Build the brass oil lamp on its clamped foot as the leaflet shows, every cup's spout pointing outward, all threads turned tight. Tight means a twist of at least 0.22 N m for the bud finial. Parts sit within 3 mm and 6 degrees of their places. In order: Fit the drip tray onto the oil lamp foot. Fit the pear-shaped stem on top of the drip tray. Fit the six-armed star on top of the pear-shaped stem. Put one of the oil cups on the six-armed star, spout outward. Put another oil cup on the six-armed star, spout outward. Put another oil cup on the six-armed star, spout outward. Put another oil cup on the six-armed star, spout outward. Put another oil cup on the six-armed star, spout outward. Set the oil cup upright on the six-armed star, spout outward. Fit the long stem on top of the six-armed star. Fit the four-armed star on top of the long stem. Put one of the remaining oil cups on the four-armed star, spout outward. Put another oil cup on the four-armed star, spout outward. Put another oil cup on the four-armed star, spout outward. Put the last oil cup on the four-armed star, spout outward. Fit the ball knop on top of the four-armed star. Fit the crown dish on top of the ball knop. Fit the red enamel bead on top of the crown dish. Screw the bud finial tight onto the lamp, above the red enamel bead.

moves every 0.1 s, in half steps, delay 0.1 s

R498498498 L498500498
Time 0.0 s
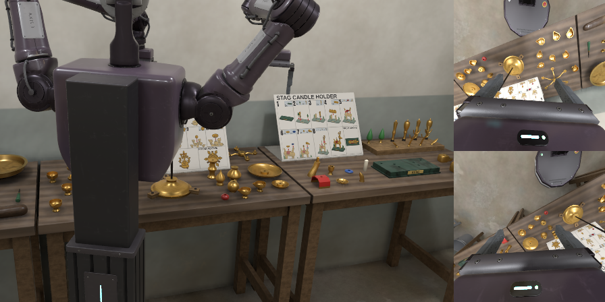C520 R540579614500600500400500508110e544513538 L434587625500600500400500508110e372503572

R496494497 L498494498
R496482497e499482504 L496482497e502484502
R498466498e501466504 L496466497e502466502
R498452498e497456504 L496454497e502458500
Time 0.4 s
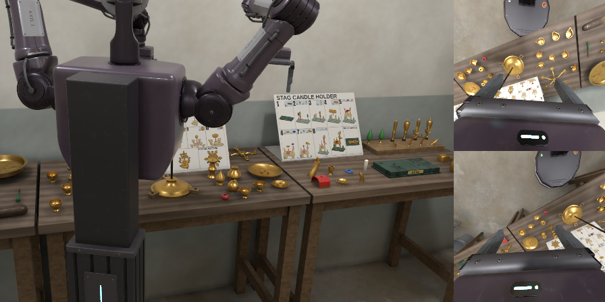C520 R540577614500600500400500508110e543512538 L434584625500600500400500508110e372502572

R496448497e493454505 L496450497e504458499
R496450497e495456505 L498452498e504458499
R496456497e499458504 L498456498e504460503
R498460498e501460504 L498460498e501460504
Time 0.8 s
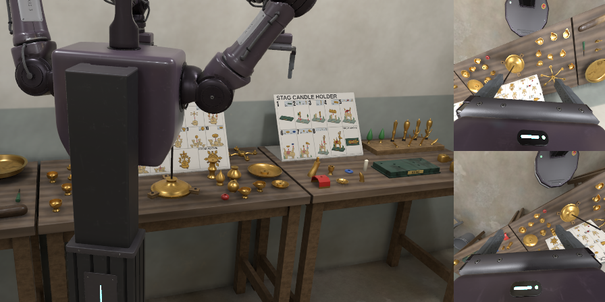C520 R540566614500600500400500508110e543502538 L434573625500600500400500508110e372492571

R498462498e501460504 L498462498e501460504
R498464498e501460504 L496464497e501460504
R496470497e507464503 L496470497e500462508
R496482497e507480503 L496484497e500476508
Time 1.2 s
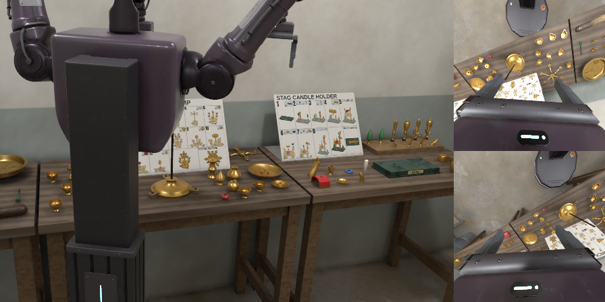C520 R540558614500600500400500508110e543493538 L434565625500600500400500508110e372483571

hold
hold
hold
R496498497
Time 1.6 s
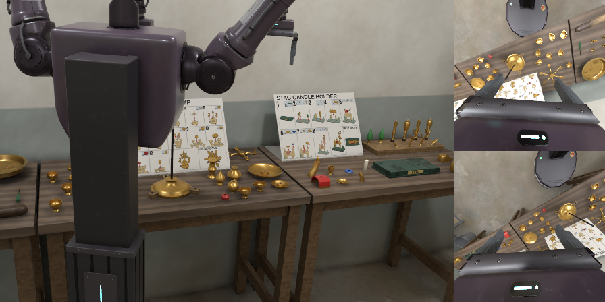C520 R540557614500600500400500508110e544491538 L434564625500600500400500508110e372480572

hold
B501497502
B502490506
B504482512
B506474517
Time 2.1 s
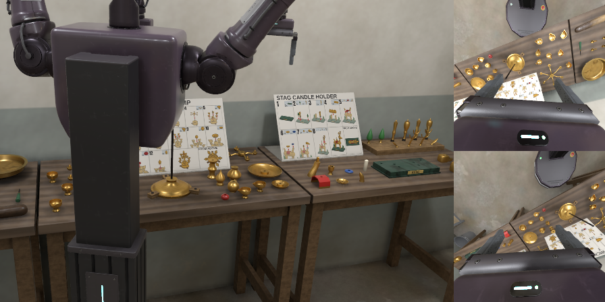C520 R540556615500600500400500507110e546491539 L434564625500600500400500507110e373480572

B509467522
B510461526
B512456530
B513451532
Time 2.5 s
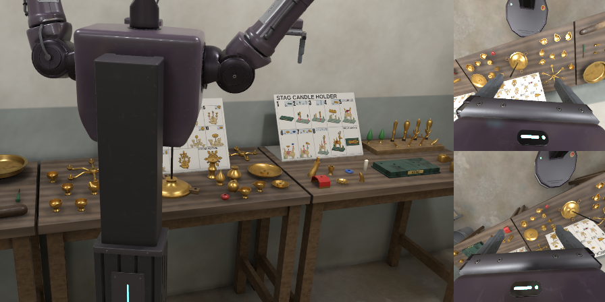C520 R549557624500600500400500501110e559491549 L443564627500600500400500500110e385480570

B514447535
B514445537
B515443538
B515443538
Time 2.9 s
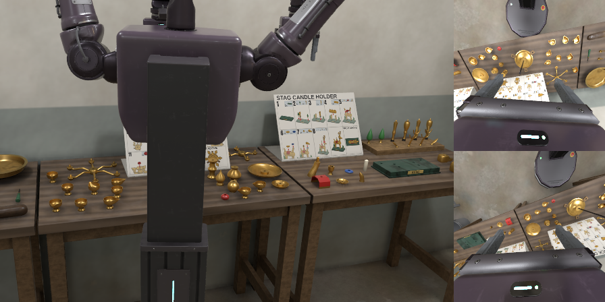C520 R562557640500600500401500490110e580491566 L456564631500600500401500490110e404480568

B515444538
B515446536
B514448534
B512452532
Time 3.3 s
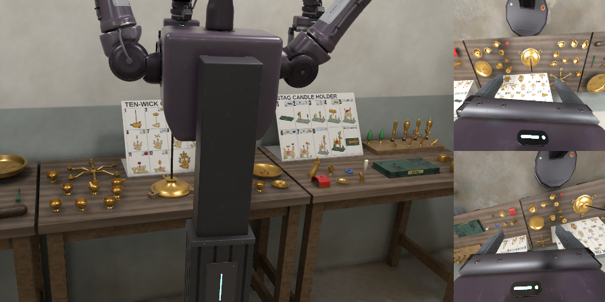C520 R575557658500600500402499478110e600491587 L470564638500600500402500478110e425480569

B511458529
B509464524
B507470520
B506477516
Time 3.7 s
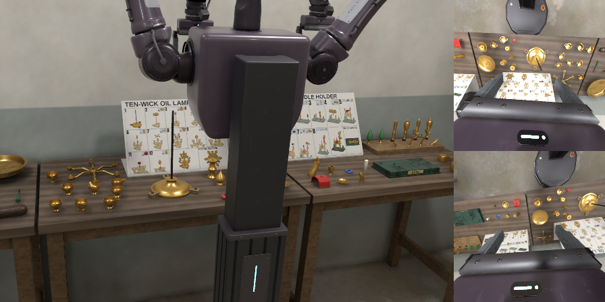C520 R582557674500600500405499470110e614491605 L480564644500600500405500470110e441480571

B504485510
B502493504
hold
hold
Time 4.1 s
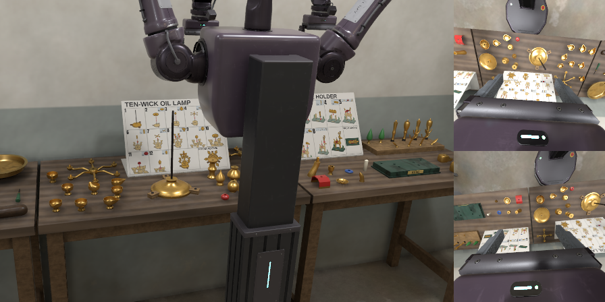C520 R585557680500600500406499467110e619491612 L483564646500600500406500466110e447480572

hold
hold
hold
hold
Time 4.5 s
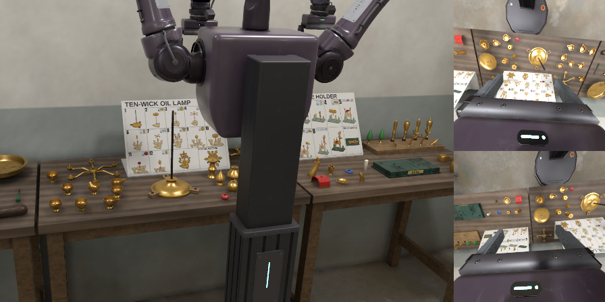C520 R584557679500600500406500467110e619491612 L483564645500600500406500466110e448480572

R501500498
R507502497502500501500
R514508500503498502500
R524516504504498505500
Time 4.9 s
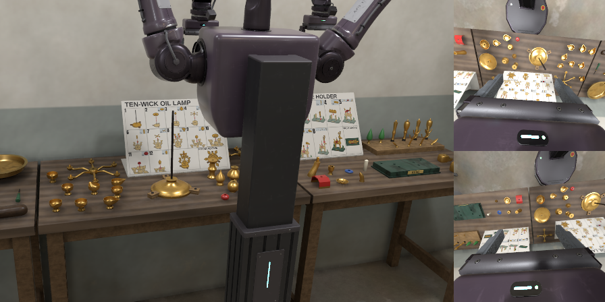C520 R585557680499600500406499467110e620491611 L483564646500600500406500466110e448480572

R533522508504498505500
R539532510505496506500
R541540511505494506500
R541550511507492507500
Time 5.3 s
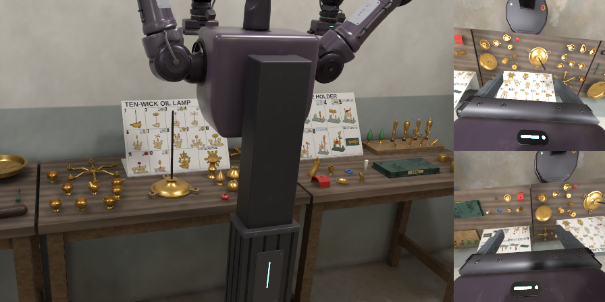C520 R592563682495600503407496464110e626497610 L483564646500600500406500466110e448480572

R540558513507490507500
R537568513507488507500e545558505
R531578514507484507500e546566508
R523590516508480506500e542572512
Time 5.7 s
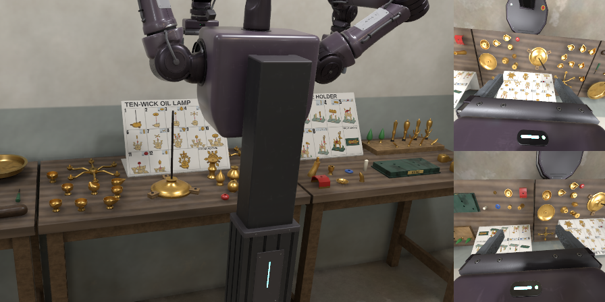C520 R602576685488599507410492457110e636508610 L483564646500600500406500466110e448480572

R514598515509476504500e537576516
R500604514510472502500e532580520
R485610511509468501500e527586528
R470612511510464500500e518582534
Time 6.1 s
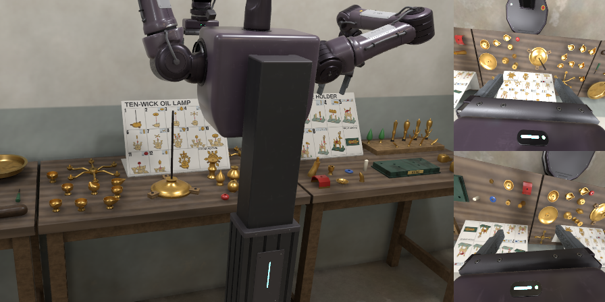C520 R605598690482598510420492441110e645524613 L483564646500600500406500466110e447480572

R460610511511460495500e510584541
R453610508513454492500e500580546
R444606507514450488500e493574551
R438602501513448485500e485572553
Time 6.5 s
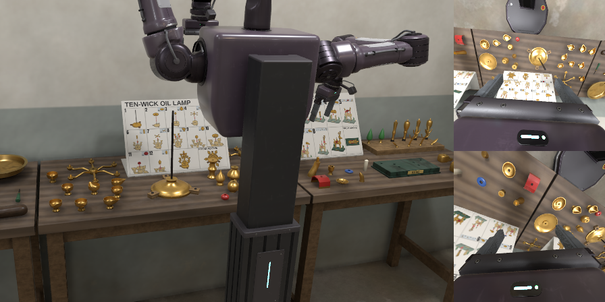C520 R597623693481597512442499418110e647542622 L483564646500600500406500466110e447480572

R431592501514444483500e478564556 L498498496e503500507
R426586497515440481500e469558559 Le502500504
R421576501518434478500e462550566
R426568495517436475500e457544562
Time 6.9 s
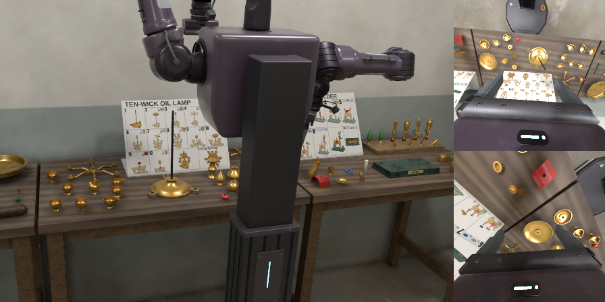C520 R582644694487598516482513402110e642557634 L483564646500600500406500466110e447480572

R433554495518438474500e452536559
R437546495519438472500e447526558
R445534498521440470500e446514557
R453526501522442469500e446508553
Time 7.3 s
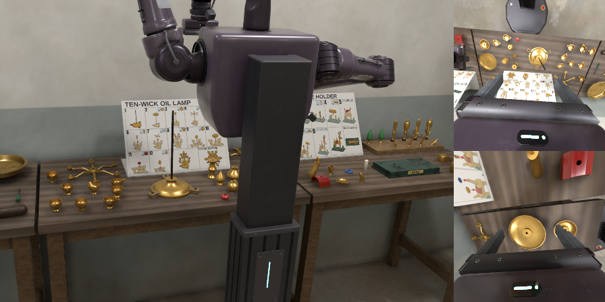C520 R567658694497597525534524409110e632564647 L483564646500600500406500466110e448480572

R458518505522444469500e447504548
R465510508520448468500e446498546
R472502509522452469500e448494539
R478498511522456469500e453492536
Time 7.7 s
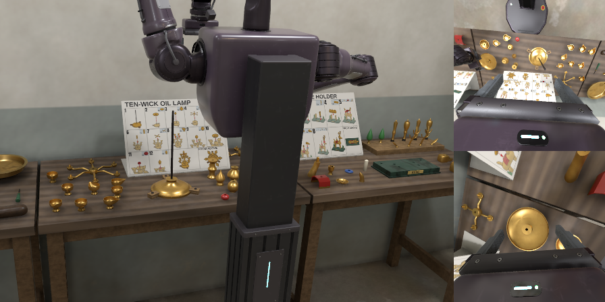C520 R558663695506591541574523437110e621565658 L483564646500600500406500466110e448480572

R482496512519460472500e456490528
R485492514518466474500e462488527
R491490513516472477500e465490519
R492490511514476480500e471490517
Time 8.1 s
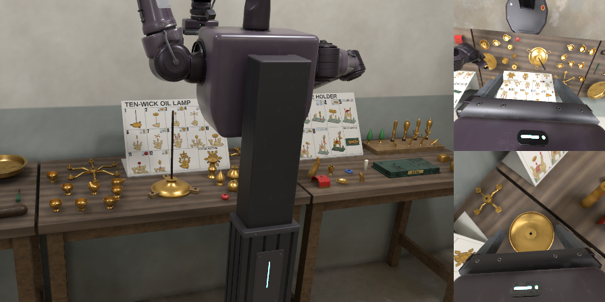C520 R554662699510582557594511466110e612563664 L483564646500600500406500466110e448480572

R494490508511482484500e475492514
R497492505508486489500
R498494503505492493500
R498496499502496497500
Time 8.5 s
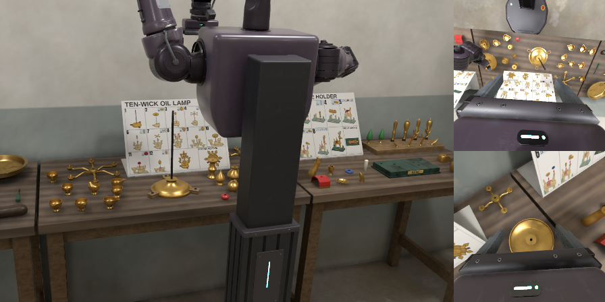C520 R553660701511575565598501482110e607560667 L483564646500600500406500466110e448480572

hold
hold
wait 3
R498496496
hold
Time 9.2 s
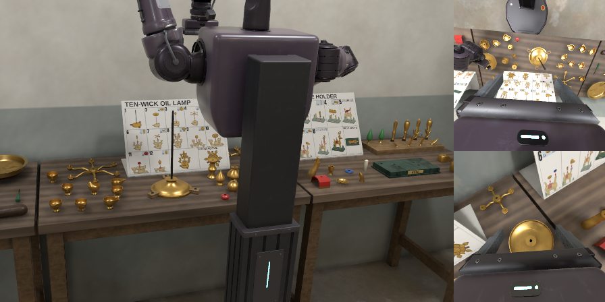C520 R552660701511574566599500483110e607560667 L483564646500600500406500466110e448480572

R498498496
hold
hold
R500510497501500498460 L490510498500492500500e486506512
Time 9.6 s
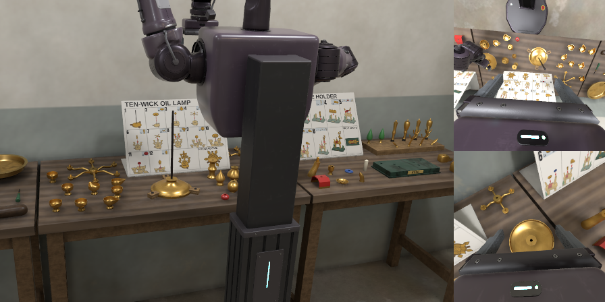C520 R552660701511574566599500483110e606561667 L483564646500600500406500466110e448480572

R500524497501500498460 L478524497500480500500e468514524
R500540500500502500460 L461544497500468500500e445528537
R498548499 L444560500500456500500e425546545
R498542496500500500460 L427578500500442500500e412562546
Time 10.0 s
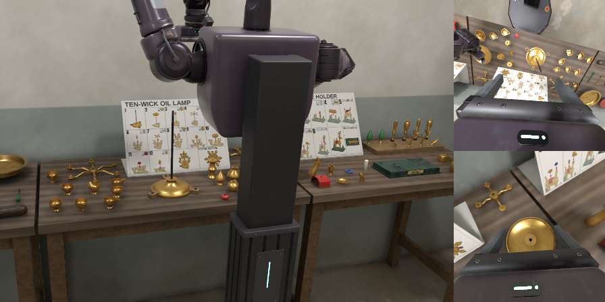C520 R553667701512574566598500482095e604563668 L477571646500600500414500450110e440484576

R500526497500500500467 L415590499500432500460e408574541
R500512497 L408594499502432501460e421570526
L404592501502436501460
L403588503502440501500e441568508
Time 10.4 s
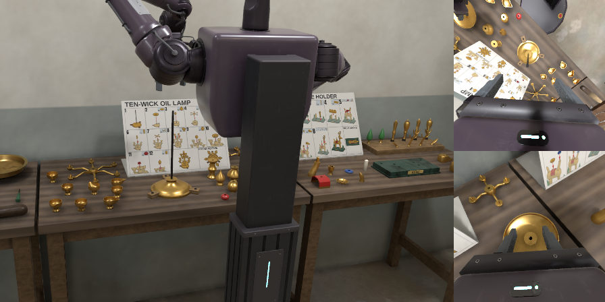C520 R552672701512574566598500482054e601565669 L458591647500600500448500414110e421498584

L401586506502442501500e443572504
L397586508500446500460e447576502
L394584509500448500466e454574500
L393582511502450501500e462572498
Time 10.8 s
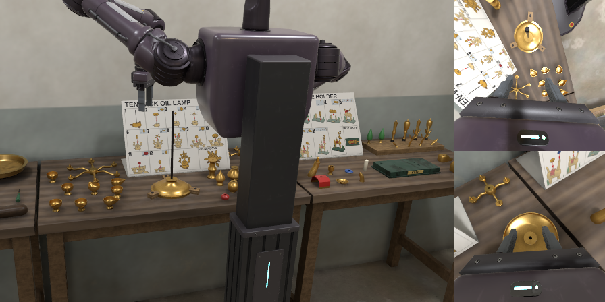C520 R552672701512574566598500482054e601565669 L436611649501600499489499401060e408514584

L394580512502450501500e470570501
L395580515502450501500e477570506
L395580517502450501500e482572512
L395580517502448501500e489568516
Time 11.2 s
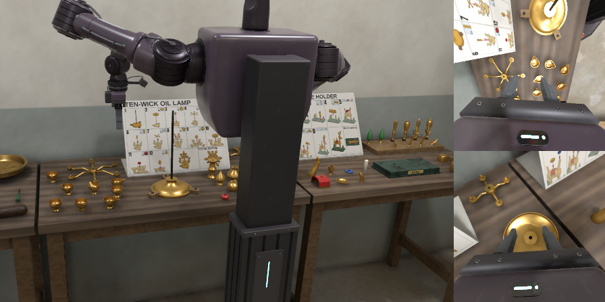C520 R552672701512574566598500482054e601565669 L412629651501600499528499404047e401530583

L398578517502448501500e495562521
L408568516503454502500
L424556515503462502500
L446540514502472501500
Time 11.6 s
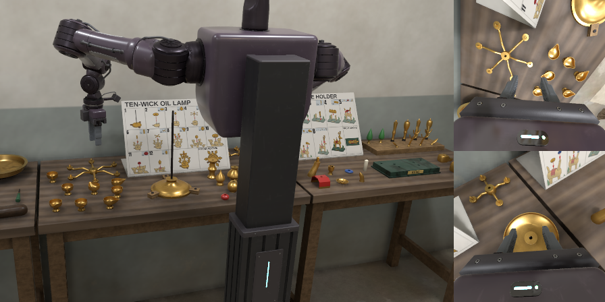C520 R552672701512574566598500482054e601565669 L390646654500600499561499421047e400543587

L468524512502482501500
L485508507
hold
hold
